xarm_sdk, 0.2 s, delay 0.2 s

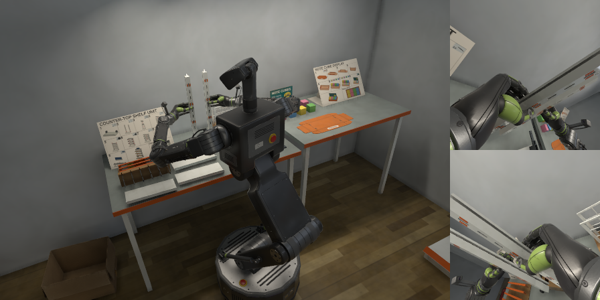R 579 -157 1049, 27 96 0, 96 -27 -1, 24, tips 15 26 124, 20 65 125, 3 65 125, -12 65 121, -27 61 109. L 599 -32 1051, -25 -97 -1, -97 25 1, 24, tips 15 -25 124, 22 -64 126, 4 -65 125, -13 -65 122, -27 -62 109. Base. Camera -894 834 1798, 68 -50 -53, -63 -77 -7
right.set_servo_cartesian([578.8, -157.0, 1048.6, -123.3, -89.5, 17.5])
right.set_gripper_position(214)
right.move_thumb(15.2, 26.0, 124.2)
right.move_index(20.2, 65.2, 125.5)
right.move_middle(3.5, 65.3, 125.3)
right.move_ring(-12.4, 65.1, 121.2)
right.move_little(-27.4, 61.1, 108.7)
left.set_servo_cartesian([598.8, -32.0, 1050.8, 114.5, -89.3, -39.2])
left.set_gripper_position(216)
left.move_thumb(15.1, -24.9, 124.3)
left.move_index(21.8, -63.8, 125.6)
left.move_middle(4.0, -64.7, 125.3)
left.move_ring(-12.7, -65.0, 122.1)
left.move_little(-27.0, -61.7, 108.6)
base.move(0.0, 0.0, 0.0)

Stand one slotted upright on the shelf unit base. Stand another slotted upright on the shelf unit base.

right.set_servo_cartesian([519.9, -240.0, 1051.5, -122.4, -89.0, 17.1])
right.set_gripper_position(85)
right.move_thumb(17.9, 53.8, 114.4)
right.move_index(20.0, 49.4, 120.4)
right.move_middle(4.1, 57.1, 122.3)
right.move_ring(-11.9, 60.4, 119.8)
right.move_little(-26.9, 60.7, 108.4)
left.set_servo_cartesian([525.5, -99.7, 1056.6, 107.0, -88.9, -31.7])
left.set_gripper_position(84)
left.move_thumb(19.2, -53.9, 114.3)
left.move_index(19.8, -46.8, 119.6)
left.move_middle(4.2, -57.8, 122.9)
left.move_ring(-12.3, -60.7, 120.8)
left.move_little(-27.1, -61.4, 109.3)
base.move(0.0, -0.1, 0.0)
